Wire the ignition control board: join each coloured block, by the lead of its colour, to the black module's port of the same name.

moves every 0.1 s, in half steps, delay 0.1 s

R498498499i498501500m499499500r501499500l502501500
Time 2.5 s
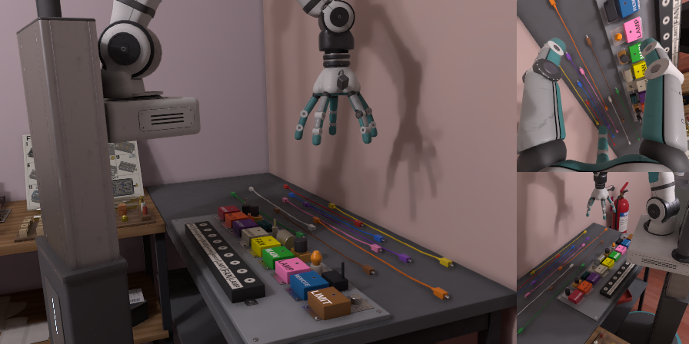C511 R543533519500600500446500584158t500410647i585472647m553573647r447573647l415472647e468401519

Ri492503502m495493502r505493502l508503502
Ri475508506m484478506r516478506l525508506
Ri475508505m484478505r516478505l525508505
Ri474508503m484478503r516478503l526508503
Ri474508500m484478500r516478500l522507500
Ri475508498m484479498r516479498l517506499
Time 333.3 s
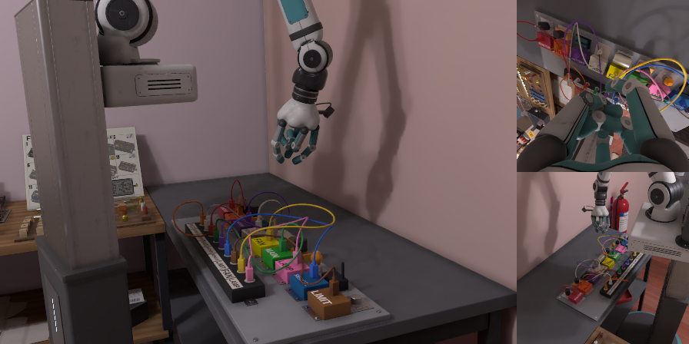C511 R517548541474594523468514406020t500511631i519494647m486481584r488516647l515508610e489397523

hold
hold
hold
R496500499
Rt500507492
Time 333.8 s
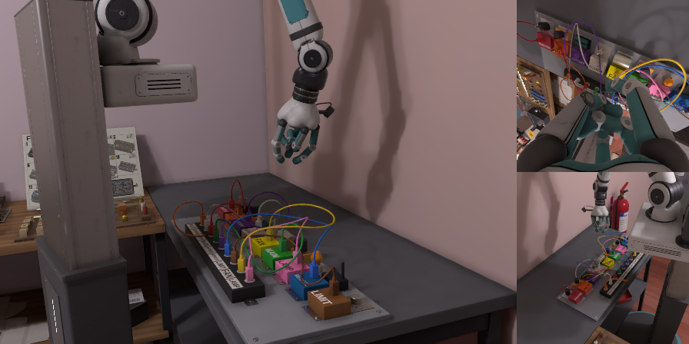C511 R517548541474594523468514406020t500511631i519494647m486481584r488516647l515508610e489397523

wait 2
Rt500489510i510497499m503504519r494509499l496496511
Rt500482507i515495502m504505520r491513502l487493518
Rt500482506i516495502m504506520r490514502l486493518
Rt500479507i519494503m506508520r488516503l483493517
Rt500476507i518494501m507509519r489515501l482493515
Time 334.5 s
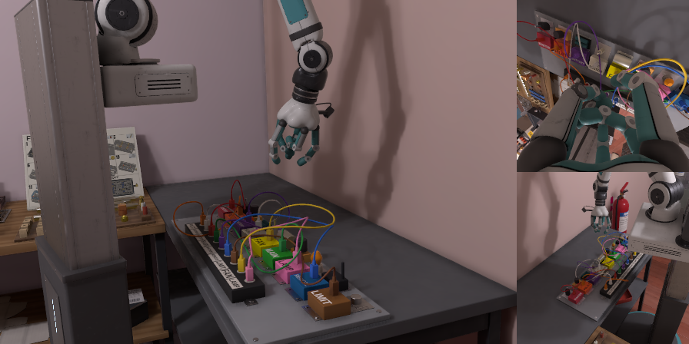C511 R517548541474594523468514406024t500493639i533489648m489485602r479529648l504502627e489397523

Rt500474506i518494500m508510518r489515500l480493514
Rt500474504i517494499m509512518r489515499l479493512
Rt500471502i517494498m510514516r489515498l479493509
Rt500467500i514495497m510515515r491512497l480494506
Rt500474499m511516513l482494503
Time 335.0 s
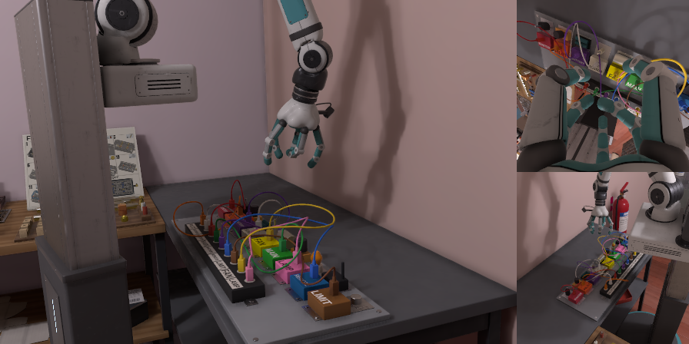C511 R517548541474594523468514406060t500451648i559481648m502502630r463551648l475492647e489397523

Ri505499499m512517512l482494502
Rm513518510r499501500l482494501
Ri501500500m514519508l482494499
Rm514519506l483495498
Rm513518503l483495497
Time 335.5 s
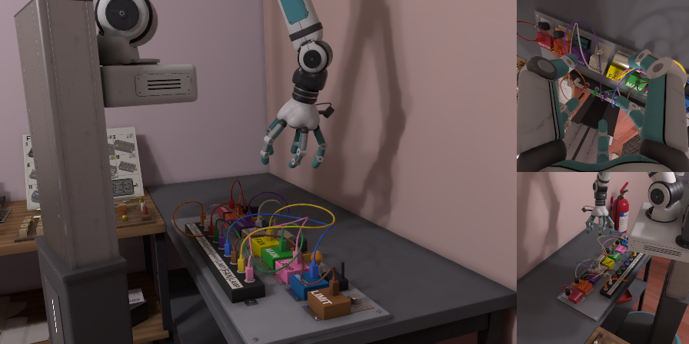C511 R517548541474594523468514406099t500431647i566479647m520527647r459556647l448483649e489397523

Rm512517501
Rm511516499
Rm511515498
Rm508511498
hold
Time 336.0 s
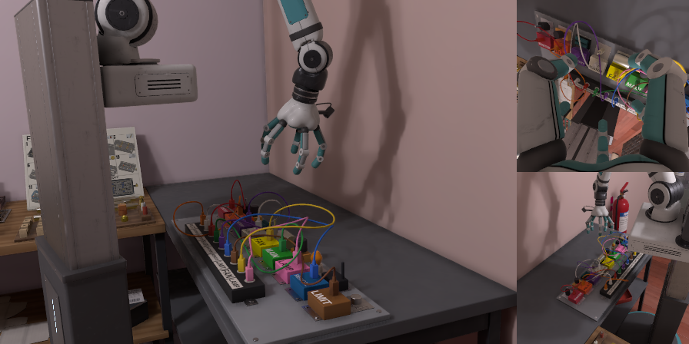C511 R517548541474594523468514406119t500431647i566479646m537552648r459556647l434479647e489397523

hold
hold
hold
hold
hold
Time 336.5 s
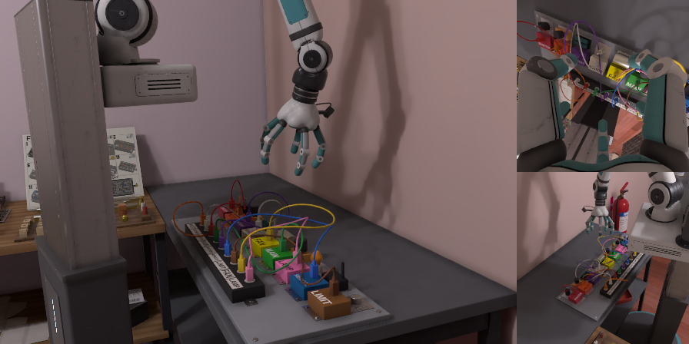C511 R517548541474594523468514406122t500431647i566479646m540556647r459556647l434479647e489397523

done
